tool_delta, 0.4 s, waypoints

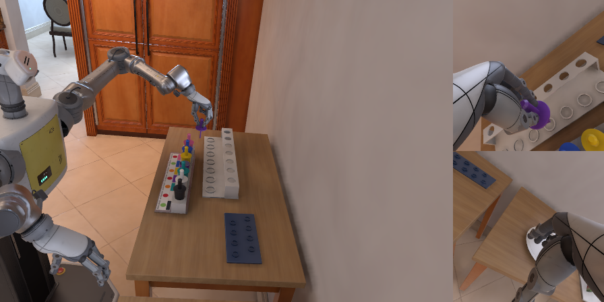R -291 682 516, 0 100 0, 100 0 -6, 104, tips 9 -10 133, 25 112 135, 7 113 135, -11 113 131. L -53 660 1317, 0 100 1, -100 0 2, 7, tips 17 -39 134, 26 -63 136, 6 -61 135, -11 -47 60. Base. Camera 908, 5 52 85, 100 -10 0

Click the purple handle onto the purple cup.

R500500500500500500500 L588540505499501507493t501487496i499508498m500504498r500501500 B500499499
